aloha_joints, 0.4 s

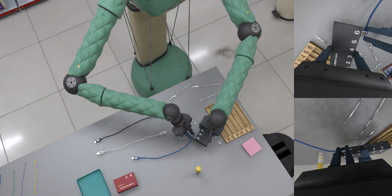R joints 40 61 -53 109 -125 55 -160, 789 -362 70, 52 24 -82, -41 91 1, 15. L joints 70 -5 -80 59 -106 91 -5, 823 -279 76, -13 -3 -99, -92 -38 13, 70. Torso joints 836. Camera 1145 -765 1692, -37 19 -91, 57 82 -6
[1.224, -0.084, -1.393, 1.036, -1.852, 1.585, -0.090, 0.64, 0.696, 1.073, -0.934, 1.902, -2.180, 0.956, -2.792, 0.13, 0.836]

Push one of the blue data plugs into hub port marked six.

[1.220, -0.088, -1.383, 1.036, -1.828, 1.593, -0.135, 0.54, 0.702, 1.086, -0.934, 1.940, -2.200, 1.029, -2.721, 0.00, 0.836]
